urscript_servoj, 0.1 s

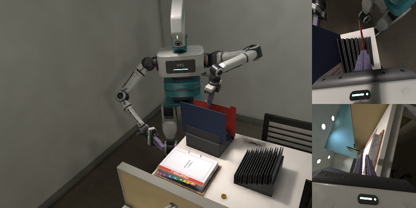R joints 33 45 -82 84 73 38 61, 558 -127 817, 82 57 0, 10 -13 -99, 10. L joints 121 50 -113 114 -60 81 -65, 371 181 1017, -15 -15 -98, -84 54 4, 0. Torso joints 370. Base. Camera 1846 84 1891, -86 -15 -50, -11 99 -11
servoj([0.5727, 0.7832, -1.4306, 1.4633, 1.2789, 0.6586, 1.0668]) # right
rq_move(235) # right
servoj([2.1121, 0.8681, -1.9783, 1.9821, -1.0386, 1.4061, -1.1401]) # left
rq_move(254) # left
set_torso([0.370])
set_base([0.000, 0.000, 0.0000])

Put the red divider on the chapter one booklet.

servoj([0.4918, 0.7863, -1.4023, 1.4826, 1.2653, 0.7443, 0.8896]) # right
rq_move(215) # right
servoj([2.2019, 0.8287, -1.9360, 1.9242, -0.9327, 1.4969, -1.1358]) # left
rq_move(255) # left
set_base([0.000, 0.000, 0.0004])
